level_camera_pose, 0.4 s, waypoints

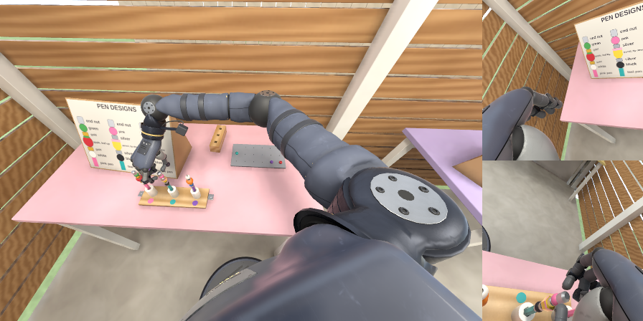R -276 461 298, 0 100 0, -45 0 -89, 10, tips 17 29 105, 18 65 108, 6 43 74, -10 40 66, -21 39 59. L -514 177 53, 0 100 0, 56 0 -83, 96, tips 15 12 123, 21 -106 124, 4 -106 125, -13 -107 122, -28 -104 102. Base. Head -34 52. Camera 618, 0 79 62, 100 0 0
R431615325500600500455500411010t500500500i500500500m500500500r500500500l500500500 L372544263500600500556500417096t500500500i500500500m500500500r500500500l500500500 B500500500 E500500

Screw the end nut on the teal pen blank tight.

R431615325500600500455500411003t500504502i500495500m500500499 L371544263
